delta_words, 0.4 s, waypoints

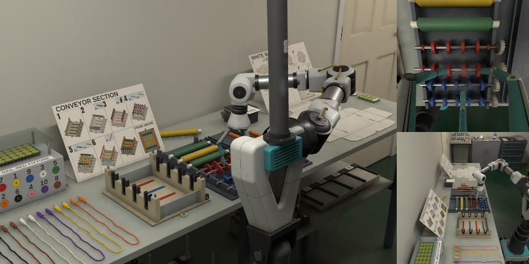R 153 969 1982, 0 100 0, 98 0 20, 79, tips 0 -51 199, 45 29 200, -30 17 198. Base. Camera 1033, 0 39 92, 100 -1 0

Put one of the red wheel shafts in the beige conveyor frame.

R left 26 up 91 near 20 tipaway 0 close 15t500511499i487486499m500500500 B500500500
